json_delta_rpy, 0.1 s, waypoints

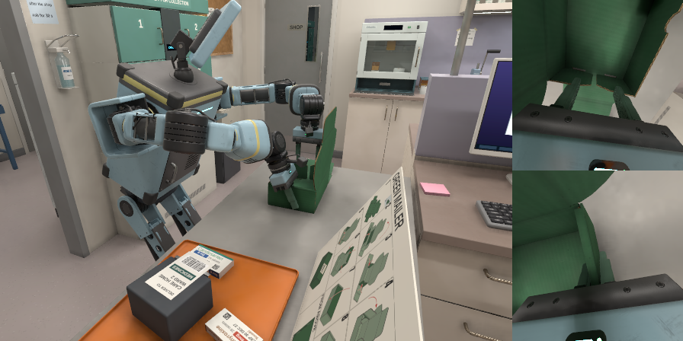R 557 -113 22, 42 -1 -91, -2 -100 0, 9. L 538 113 87, 0 0 -100, -100 2 0, 61. Base. Camera 767 -943 506, -35 85 -40, 92 38 -1

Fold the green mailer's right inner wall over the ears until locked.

{"right": {"position": {"x": 0.6, "y": 3.4, "z": -21.6}, "rotation": {"roll": 0.2, "pitch": -0.3, "yaw": 0.1}, "grip": 0.18}, "left": {"position": {"x": 0.4, "y": 0.7, "z": -7.2}, "rotation": {"roll": -0.3, "pitch": 0.4, "yaw": -0.4}, "grip": 0.56}, "base": {"forward": -0.4, "left": -0.1, "turn_left": 0.0}}
